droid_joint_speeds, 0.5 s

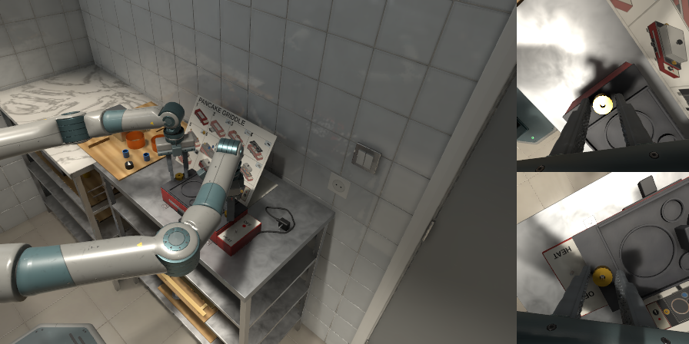R joints 86 38 -77 70 -96 99 -115, 733 -329 94, 0 0 -100, 55 83 0, 40. L joints 84 -4 -68 52 -109 103 114, 728 -62 95, 0 0 -100, 88 -47 0, 40. Torso joints 710. Base. Camera 170 -940 981, 58 50 -65, 69 -72 5

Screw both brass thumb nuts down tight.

[0.01, 0.01, -0.03, 0.02, 0.01, -0.02, -1.07, 0.83, -0.03, -0.01, 0.06, 0.01, -0.06, 0.03, 1.07, 0.83, 0.000, 0.000, 0.000, 0.000]
